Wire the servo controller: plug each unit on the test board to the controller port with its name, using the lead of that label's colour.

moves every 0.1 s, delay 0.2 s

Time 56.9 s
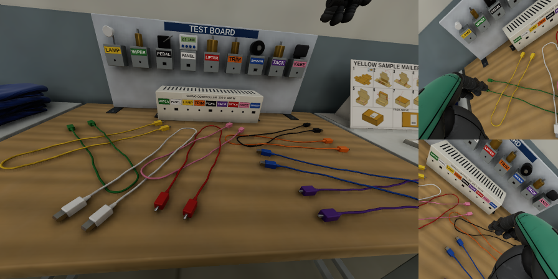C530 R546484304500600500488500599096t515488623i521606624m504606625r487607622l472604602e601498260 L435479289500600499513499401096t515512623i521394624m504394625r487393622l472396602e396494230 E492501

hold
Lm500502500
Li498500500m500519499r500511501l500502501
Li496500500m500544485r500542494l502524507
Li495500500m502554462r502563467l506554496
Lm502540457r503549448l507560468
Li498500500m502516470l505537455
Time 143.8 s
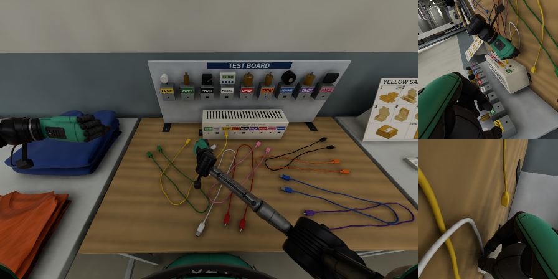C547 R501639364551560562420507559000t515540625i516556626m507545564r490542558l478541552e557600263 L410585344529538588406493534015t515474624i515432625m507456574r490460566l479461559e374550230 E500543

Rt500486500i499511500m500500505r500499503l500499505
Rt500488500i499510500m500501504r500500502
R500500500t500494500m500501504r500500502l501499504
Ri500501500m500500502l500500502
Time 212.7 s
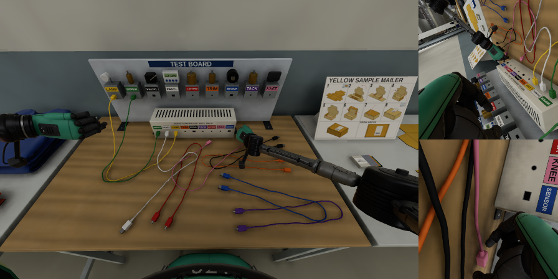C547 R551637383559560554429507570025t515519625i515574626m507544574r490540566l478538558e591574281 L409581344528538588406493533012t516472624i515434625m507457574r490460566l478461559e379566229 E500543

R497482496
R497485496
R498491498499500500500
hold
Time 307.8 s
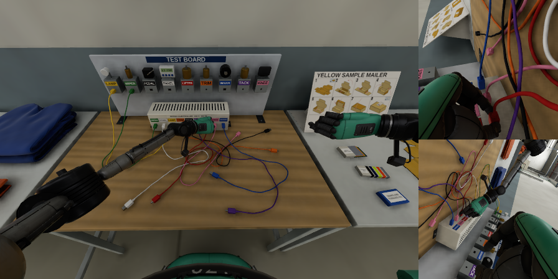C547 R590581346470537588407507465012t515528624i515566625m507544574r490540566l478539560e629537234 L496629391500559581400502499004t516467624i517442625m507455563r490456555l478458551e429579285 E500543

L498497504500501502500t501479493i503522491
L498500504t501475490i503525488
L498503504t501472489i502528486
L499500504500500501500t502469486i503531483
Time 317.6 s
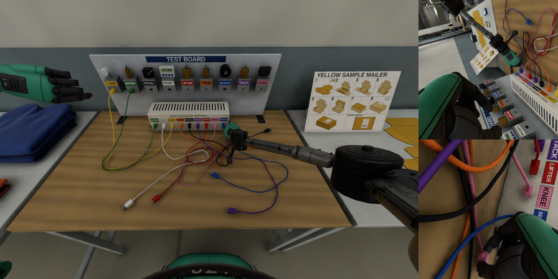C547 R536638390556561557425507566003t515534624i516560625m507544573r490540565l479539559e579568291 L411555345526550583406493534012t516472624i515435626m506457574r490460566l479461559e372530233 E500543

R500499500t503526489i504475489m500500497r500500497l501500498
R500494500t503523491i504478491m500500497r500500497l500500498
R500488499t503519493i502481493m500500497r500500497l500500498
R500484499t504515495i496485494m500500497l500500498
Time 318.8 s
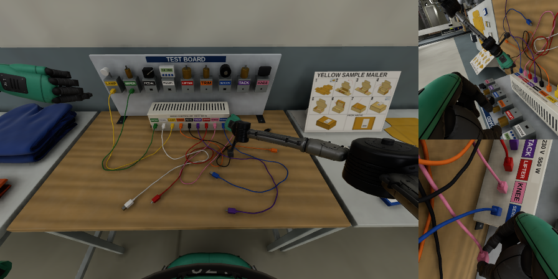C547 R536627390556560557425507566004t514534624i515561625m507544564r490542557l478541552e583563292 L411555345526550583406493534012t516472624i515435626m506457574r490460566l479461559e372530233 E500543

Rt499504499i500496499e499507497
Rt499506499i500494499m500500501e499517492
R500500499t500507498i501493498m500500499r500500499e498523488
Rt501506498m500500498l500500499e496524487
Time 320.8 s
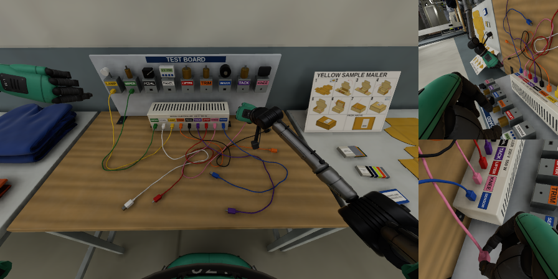C547 R545609388542561568413506548001t512536623i516560625m507545564r490542557l478541552e587586273 L410555345526550583406493534012t516472624i515435626m506457574r490460566l479461559e372530233 E500543

R538458493500482502500
R538458493500482502500
R535461493500483502500
R530466494500485502500
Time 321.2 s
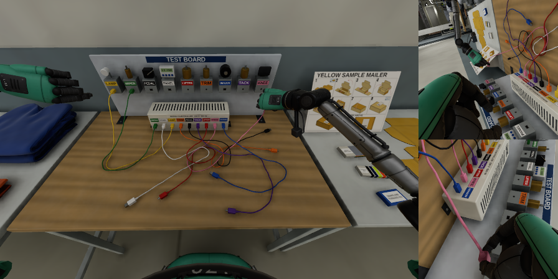C547 R559591386521560577403504523001t512537623i516560625m507545563r490543556l478541552e606572269 L411555345526550583406493534012t516472624i515435626m506457574r490460566l479461559e372530233 E500543

R522475496500489502500
R511487499500495501500
hold
hold
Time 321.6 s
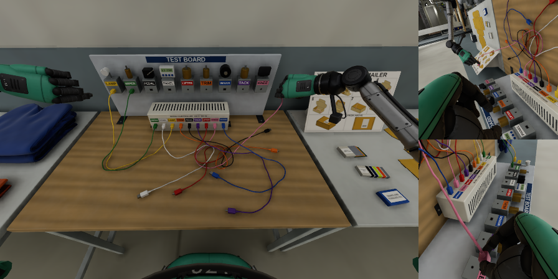C547 R572576383502560580400501501001t511537623i516560625m507545563r490543556l478541552e611565268 L411555345526550583406493534012t516472624i515435626m506457574r490460566l479461559e372530233 E500543

hold
hold
hold
B505502500
B514507501
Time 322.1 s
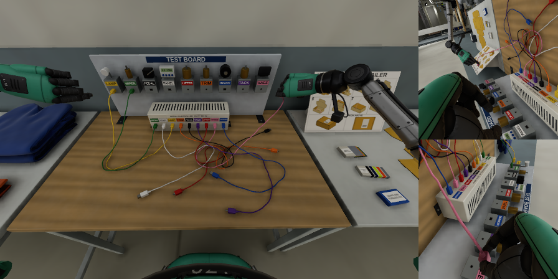C547 R572576383502560580400501501001t511537623i516560625m507545563r490543556l478541552e611564268 L411555345526550583406493534012t516472624i515435626m506457574r490460566l479461559e372530233 E500543

B523512502
B527515502
B526514501
B520510501
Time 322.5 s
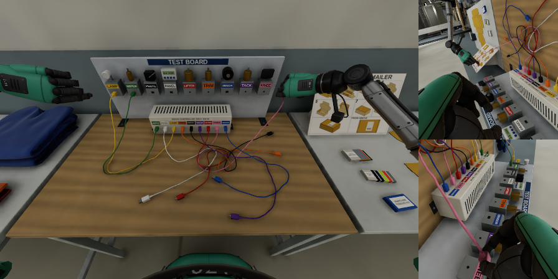C547 R572576384502560580400501501001t511537623i516560625m507545563r490543556l478541552e612564267 L410555345526549583406493534012t516472624i515435626m506457574r490460566l479461559e372530232 E500543

B509504501
hold
hold
hold
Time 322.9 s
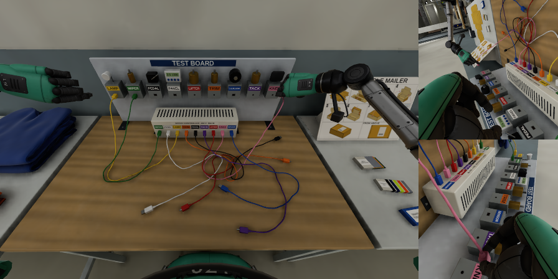C547 R572577383502561579400501501001t511537623i516560625m507545563r490543556l478541552e612564267 L411556344526550582406494534012t516472624i515435626m506457574r490460566l479461559e373529231 E500543

hold
hold
hold
hold
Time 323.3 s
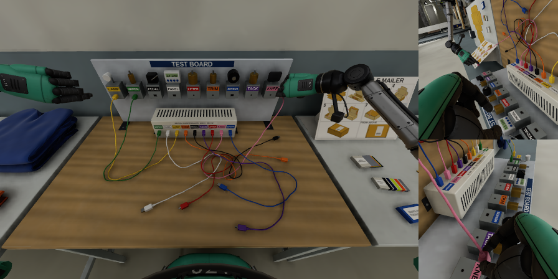C547 R572576384502560580400501502001t511537623i516560625m507545563r490543556l478541552e611564268 L410555345526550583406493534012t516472624i515435626m506457574r490460566l479461559e372530233 E500543

hold
hold
hold
R500511510
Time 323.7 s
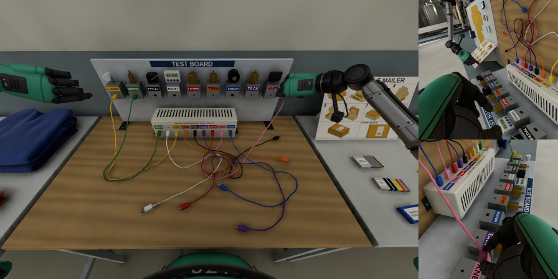C547 R572576383502560580400501501001t511537623i516560625m507545563r490543556l478541552e611564268 L410555345526550583406493534012t516472624i515435626m506457574r490460566l479461559e372530233 E500543

R501521520
R501525524
R501524523
R500520519
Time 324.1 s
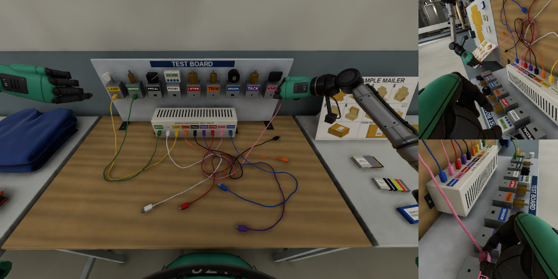C547 R572581388502560580400501501001t511537623i516560625m507545563r490543556l478541552e608566271 L411555345526550583406493534012t516472624i515435626m506457574r490460566l479461559e372530233 E500543

R500514515501500501500
R500507508
R500502502500500500500
hold
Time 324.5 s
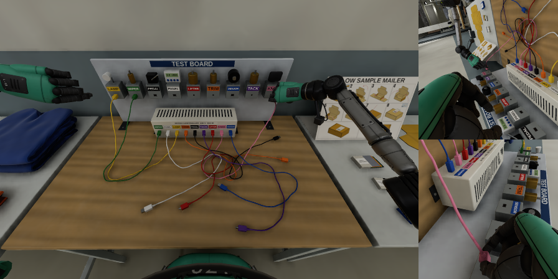C547 R572590397501560580400500501001t511537623i516560625m507545563r490543556l478541552e601568278 L411555345526550583406493534012t516472624i515435626m506457574r490460566l479461559e372530233 E500543

hold
R501500501500501503500
R502500503500502507500
R502501504499503510500t509533484l500501499
R502501504499504511500
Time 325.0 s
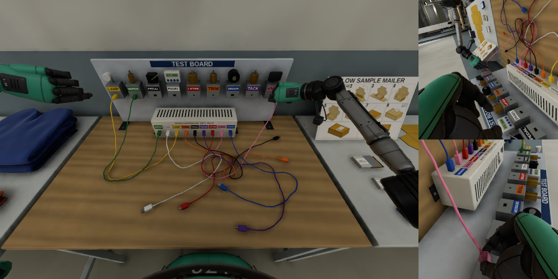C547 R573590397501560580400499502001t511537623i516560625m507545563r490543556l478541552e600568278 L411555345526550583406493534012t516472624i515435626m506457574r490460566l479461559e372530233 E500543

R501500503500504510500
R501500503500503507500
R500500501500501504500
hold
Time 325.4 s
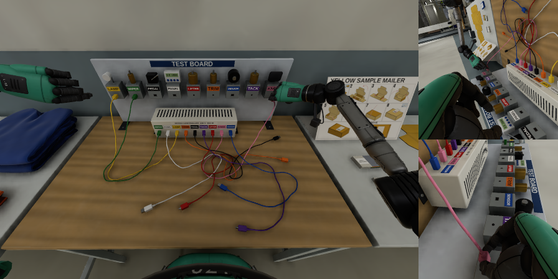C547 R573591399496561579402484507001t511537623i516560625m507545563r490543556l478542551e598570278 L411555345526550583406493534012t516472624i515435626m506457574r490460566l479461559e372530233 E500543

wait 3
R500500500
hold
R499500501
hold
hold
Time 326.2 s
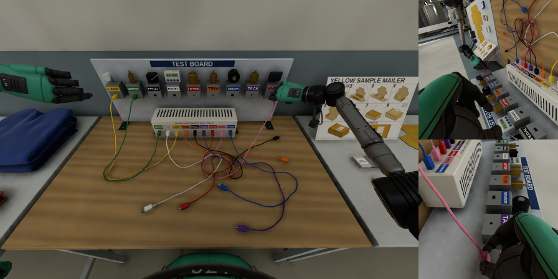C547 R573591399494561579402480508001t511537623i516560625m507545563r490543556l478542551e597570279 L411555345526550583406493534012t516472624i515435626m506457574r490460566l479461559e372530233 E500543

hold
R501499500500500499500
hold
R501500502
R500500504
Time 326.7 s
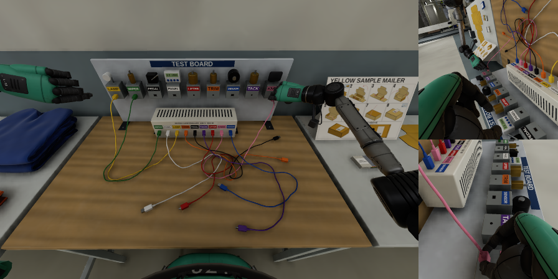C547 R573591399494561579402481508001t511537623i516560625m507545563r490543556l478542551e597570279 L411555345526550583406493534012t516472624i515435626m506457574r490460566l479461559e372530233 E500543

R500499505499499499500
R501498505499499498500
R501496504500499498500
R501496504
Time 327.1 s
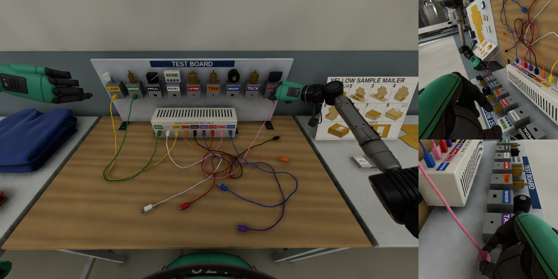C547 R573591401495561579402482507001t512537623i516560625m507545563r490543556l478542551e596569281 L411555345526550583406493534012t516472624i515435626m506457574r490460566l479461559e372530233 E500543

R501499504
R501502504501500499500
R501500504
R501497505500500499500
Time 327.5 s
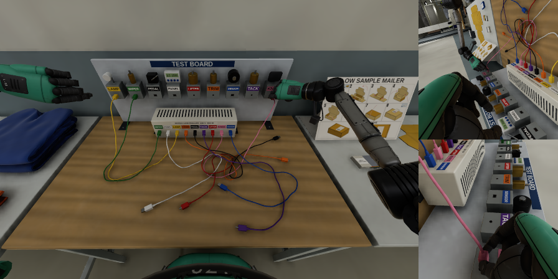C547 R573590401495562579402484506001t513536623i516560625m507545563r490543556l478542551e596568282 L411555345526550583406493534012t516472624i515435626m506457574r490460566l479461559e372530233 E500543

R501498505
R501501505
hold
hold
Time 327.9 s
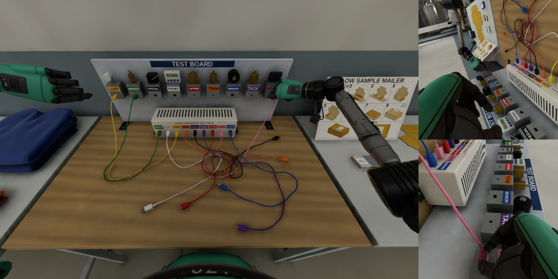C547 R573590402495562578401485505001t513536624i516560625m507545563r490543556l478542551e595567283 L411555345526550583406493534012t516472624i515435626m506457574r490460566l479461559e372530233 E500543

hold
hold
R501501505501501497500
R501502507501502494500
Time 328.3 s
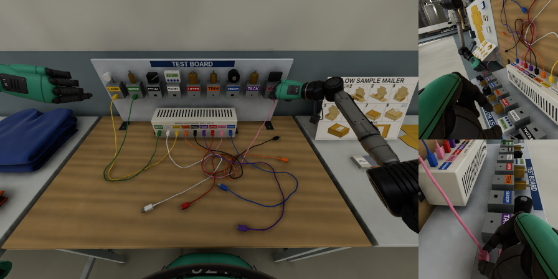C547 R573590402495562578401485505001t513536624i516560625m507545563r490543556l478542551e595568283 L411555345526550583406493534012t516472624i515435626m506457574r490460566l479461559e372530233 E500543

R502498508501501495500
R502495508501500497500
R502500508
R503504507500501499500
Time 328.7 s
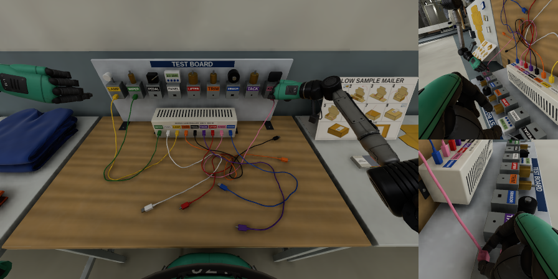C547 R573590402499562579401491506001t514536624i516560625m507545563r490543556l478542551e595567284 L411555345526549583406493534012t516472624i515435626m506457574r490460566l479461559e372530233 E500543

R503502507
R502497507
R502498507
R503501507
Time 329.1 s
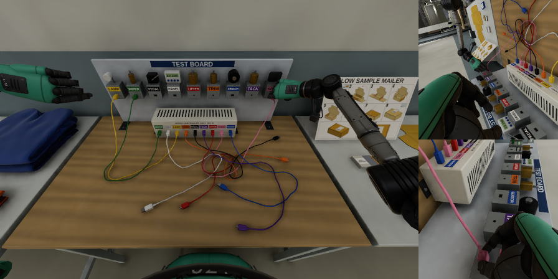C547 R573590403499562578400492505001t514536624i516560625m507545563r490543556l478542551e595566284 L411555345526549583406493534012t516472624i515435626m506457574r490460566l479461559e372530234 E500543

hold
Rt504534483i506467483
hold
hold
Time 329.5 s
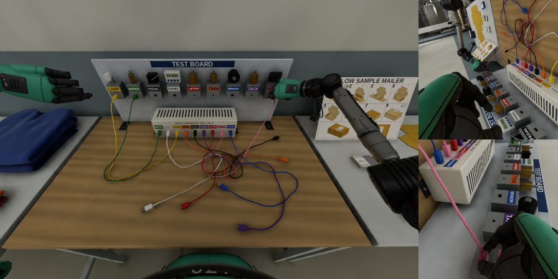C547 R573590403499562578400492505001t514536624i516560625m507545563r490543556l478542551e595566284 L411555345526549583406493534012t516472624i515435626m506457574r490460566l479461559e372530234 E500543

R502503507501503498500
R501505508501504497500
R502501509
R503497509501502499500
R503500509501501499500
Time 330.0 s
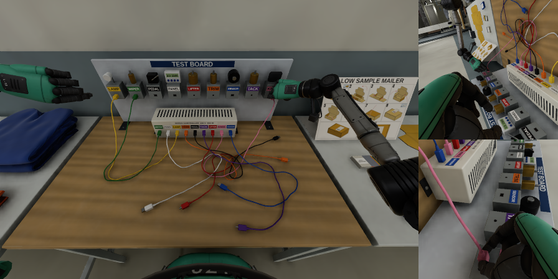C547 R573590403502562579400494507001t514536624i516560625m507545563r490543556l478542551e595567284 L411555345526549583406493534012t516472624i515435626m506457574r490460566l479461559e372530234 E500543

R503505508
R503501506
R503498506
R503499506
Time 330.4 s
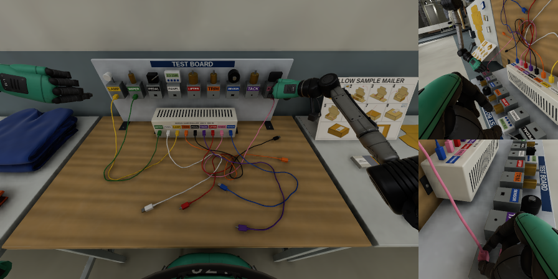C547 R573590403503561579400495507001t513536624i516560625m507545563r490543556l478542551e595566284 L411555345526549583406493534012t516472624i515435626m506457574r490460566l479461559e373530233 E500543

R503501506
hold
hold
R502500503500501500500t503518493i503482493
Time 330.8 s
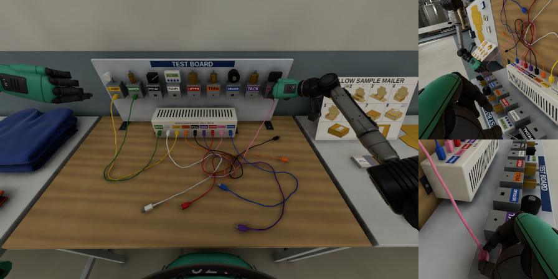C547 R573590403503562579400496507001t513536624i516560625m507545563r490543556l478542551e595566284 L411555345526549583406493534012t516472624i515435626m506457574r490460566l479461559e372530233 E500543

R501500500500500500500t501500500i500499500
R500500500t500499500i499501500
Rt500499500i499501500
Rt500499500i500501500
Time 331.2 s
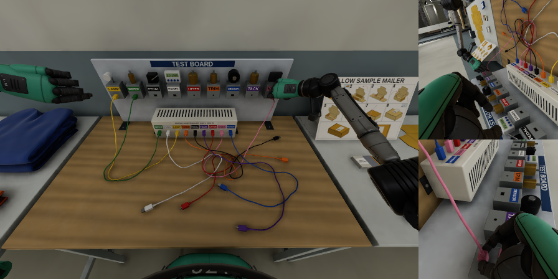C547 R573590403503562579400496508003t514535624i517561625m507545563r490543556l478542551e596566283 L411555345526550583406493534012t516472624i515435626m506457574r490460566l479461559e372530233 E500543

R500498499t500498500i500502500
R500493494t501493500i500504500m500499504r500499502l501498503e509497495
R501487487t501494500i499504499m500498507r500498506l500499503
R501484481500500499500i499501500m500498507r500499505l500499503
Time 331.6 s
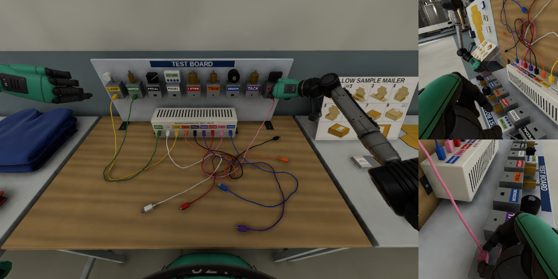C547 R573590403503561579400496508006t513533624i516564626m507545563r490543556l478542551e596567283 L411555345526550583406493534012t516472624i515435626m506457574r490460566l479461559e372530233 E500543

R500484475500499499500t501499500m499500506l501497504
R499487466500498497500m500500502r500500502l501498504
R499489458500497496500m500500502
R499490452500496495500m500500502r500500502l500500502
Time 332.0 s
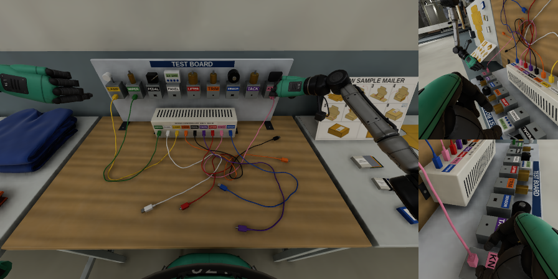C547 R573584395504561579400497507012t514528624i515567626m507543571r490541562l478540555e603566276 L411555345526550583406493534012t516472624i515435626m506457574r490460566l479461559e372530233 E500543

R498490451500496495500r500500502l500500502
R498491456500497496500m500501501
R498493464500497497500m500501501r500499502
R499496479
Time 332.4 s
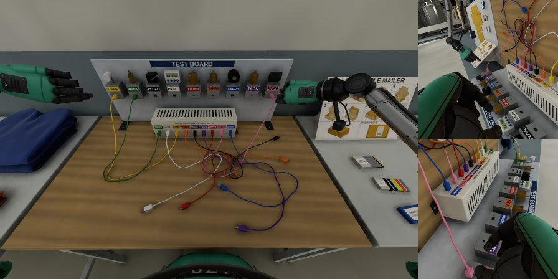C547 R572579375505560580400504503012t515528624i515566626m506543573r490541564l479539558e616563260 L410555345526550583406493534012t516472624i515435626m506457574r490460566l479461559e372530233 E500543

Re505492495
hold
hold
hold
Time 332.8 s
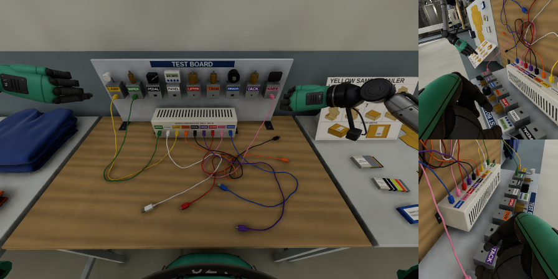C547 R572577365504560580400507500012t515528624i515566626m507544574r490540566l478539559e622558252 L411555345526550583406493534012t516472624i515435626m506457574r490460566l479461559e372530233 E500543

hold
R501505502500505500500t500498501i500502500
R502512505500510500500
R503517506499514500500t500499500
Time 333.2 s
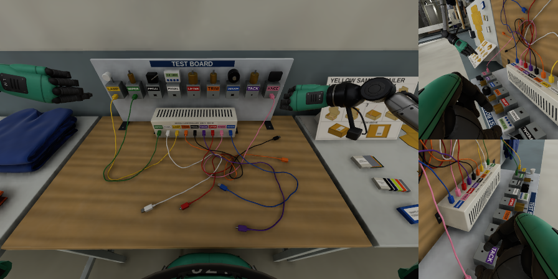C547 R572577366504560580400507500012t515528624i515566626m507544574r490540566l478539559e622558252 L411555345526550583406493534012t516472624i515435626m506457574r490460566l479461559e372530233 E500543

R503519507499517500500
R503520508500518500500
R503521508500518500500
R503521508500518500500
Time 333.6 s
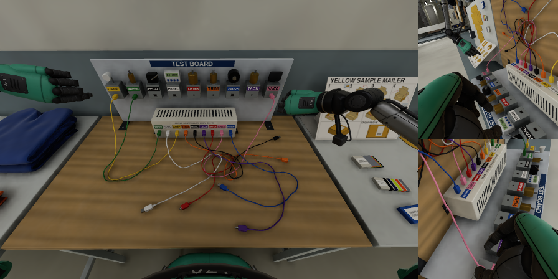C547 R574584368519561577402507519015t515526624i515568626m506544574r490540566l478539559e621559252 L411555345526550583406493534012t516472624i515435626m506457574r490460566l479461559e372530233 E500543

R503521508500518500500
R504521509500518499500
R504520509500518499500
R504521509500518500500
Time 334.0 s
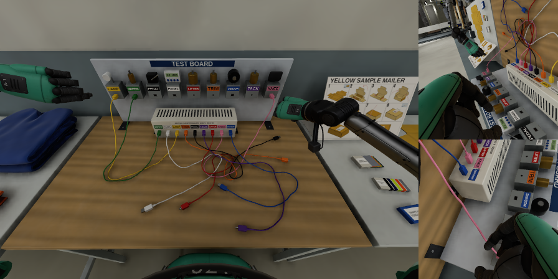C547 R575593371538561569410506544015t515526624i515568626m506544574r490540566l478539559e617567255 L411555345526550583406493534012t516472624i515435626m506457574r490460566l479461559e372530233 E500543

R504521509500519500500
R504521509500518500500
R504521509499518500500
R504521509499518499500
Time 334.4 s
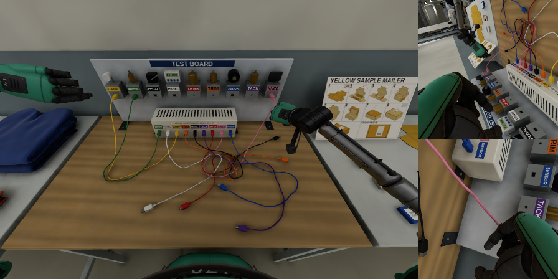C547 R578601375553562558423506564015t515526624i515568626m506544574r490540566l478539559e608577259 L411555345526550583406493534012t516472624i515435626m506457574r490460566l479461559e372530233 E500543

R503520509500518499500
R503520508500517500500
R503520507500515500500
R502523505500510500500
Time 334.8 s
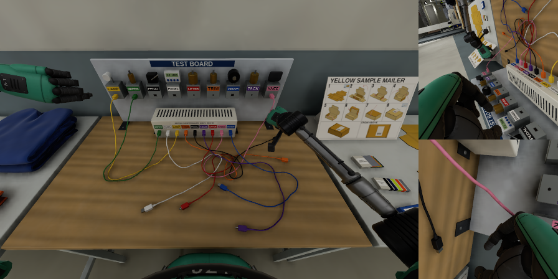C547 R580611378568562539446507584015t515526624i515568626m506544574r490540566l478539559e597585264 L411555345526550583406493534012t516472624i515435626m506457574r490460566l479461559e372530233 E500543

R501526503500505499500
R501526501
R500523500
R500514499
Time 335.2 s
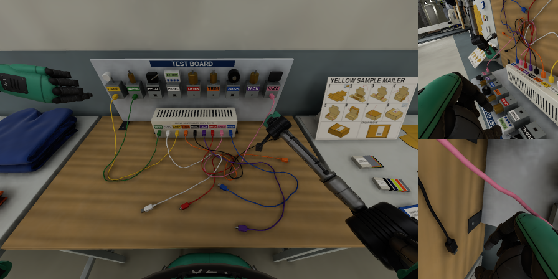C547 R581621380573562527460507591015t515526624i515568626m506544574r490540566l478539559e589588268 L411555345526550583406493534012t516472624i515435626m506457574r490460566l479461559e372530233 E500543

R500505499
hold
hold
R501506503500499501500
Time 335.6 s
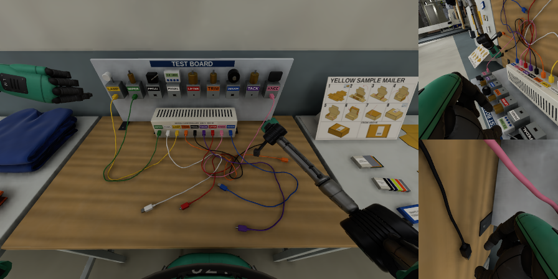C547 R581628380574562527460507591015t515526624i515568626m506544574r490540566l478539559e587589267 L411555345526550583406493534012t516472624i515435626m506457574r490460566l479461559e372530233 E500543

R502512506500498501500
R502514506500498500500
R503514504500498500500
R504515503
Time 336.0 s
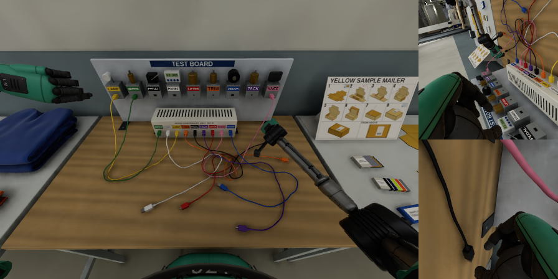C547 R582631382573563528459507591015t515526624i515568626m506544574r490540566l478539559e587589268 L411555345526550583406493534012t516472624i515435626m506457574r490460566l479461559e372530233 E500543

R504514502
R502508501
hold
hold
